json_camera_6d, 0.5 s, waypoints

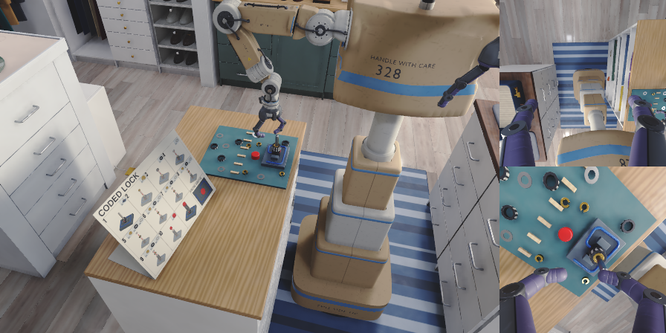R 78 -125 1430, 0 71 70, 92 -27 27, 39, tips 0 -28 130, 0 27 131. L 494 -130 760, 0 72 70, -98 -15 16, 126, tips 0 75 146, 0 -74 147. Base. Camera 1062, -1 -71 -70
{"right": {"position": [0.078, -0.125, 1.430], "rotation": [-0.384, -0.650, 0.656, 0.923, -0.272, 0.271], "gripper": 0.039, "thumb": [0.000, -0.028, 0.130], "index": [0.000, 0.027, 0.131]}, "left": {"position": [0.494, -0.130, 0.760], "rotation": [-0.222, 0.679, -0.700, -0.975, -0.152, 0.162], "gripper": 0.126, "thumb": [0.000, 0.075, 0.146], "index": [0.000, -0.074, 0.147]}, "base": [0.000, 0.000, 0.000]}

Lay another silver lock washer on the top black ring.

{"right": {"position": [-0.044, -0.078, 1.426], "rotation": [-0.383, -0.651, 0.656, 0.924, -0.273, 0.268], "gripper": 0.039, "thumb": [0.000, -0.029, 0.130], "index": [0.000, 0.027, 0.131]}, "left": {"position": [0.493, -0.130, 0.760], "rotation": [-0.222, 0.679, -0.700, -0.975, -0.152, 0.162], "gripper": 0.126, "thumb": [0.000, 0.075, 0.146], "index": [0.000, -0.074, 0.147]}, "base": [0.000, 0.000, 0.000]}
